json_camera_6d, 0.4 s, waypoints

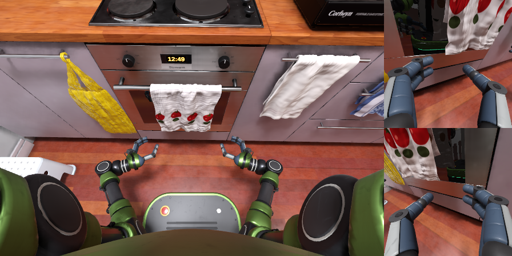R 187 76 858, -52 -64 56, 85 -40 33, 56, tips 0 -37 145, 12 36 146, -12 36 146. L -214 80 857, 52 -65 56, 85 40 -33, 56, tips 0 37 145, 12 -36 147, -12 -36 146. Base. Head 0 60. Camera 1179, 0 -50 -87
{"right": {"position": [0.187, 0.076, 0.858], "rotation": [-0.012, -0.650, -0.760, 0.854, -0.402, 0.331], "gripper": 0.056, "thumb": [0.000, -0.037, 0.145], "index": [0.012, 0.036, 0.146], "middle": [-0.012, 0.036, 0.146]}, "left": {"position": [-0.214, 0.080, 0.857], "rotation": [0.013, -0.645, -0.764, 0.854, 0.404, -0.327], "gripper": 0.056, "thumb": [0.000, 0.037, 0.145], "index": [0.012, -0.036, 0.147], "middle": [-0.012, -0.036, 0.146]}, "base": [0.000, 0.000, 0.000], "head": [-0.001, 1.050]}

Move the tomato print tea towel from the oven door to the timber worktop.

{"right": {"position": [0.109, 0.034, 0.887], "rotation": [0.000, -0.499, -0.866, 0.771, -0.552, 0.318], "gripper": 0.057, "thumb": [0.000, -0.038, 0.145], "index": [0.012, 0.036, 0.146], "middle": [-0.012, 0.037, 0.146]}, "left": {"position": [-0.172, 0.035, 0.885], "rotation": [0.004, -0.501, -0.865, 0.762, 0.562, -0.322], "gripper": 0.057, "thumb": [0.000, 0.038, 0.145], "index": [0.012, -0.036, 0.147], "middle": [-0.012, -0.036, 0.146]}, "base": [0.000, 0.000, 0.000], "head": [0.001, 1.049]}
